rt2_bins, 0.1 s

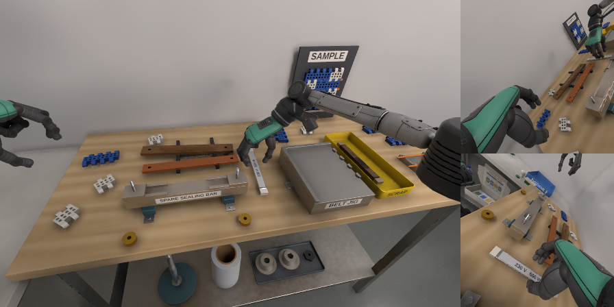R 598 -200 891, 0 1 -100, 5 100 1, 40, tips 15 19 124, 24 75 125, 7 74 125, -10 40 66, -21 39 60. L 533 271 1048, 30 -17 -94, -81 47 -35, 50, tips 15 -14 124, 24 -79 125, 6 -80 126, -10 -40 66, -21 -39 59. Base. Head -12 31. Camera 146 -18 1300, 76 -17 -63, -20 -98 3

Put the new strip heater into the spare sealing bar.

0 128 128 126 128 128 127 148 128 128 128 128 128 128 128 128 128 128 128 128 128 128 128 128 128 128 128 128 128 122 128 128 128 128 128 128 128 128 128 128 128 128 128 128 128 128 128 128 128 128
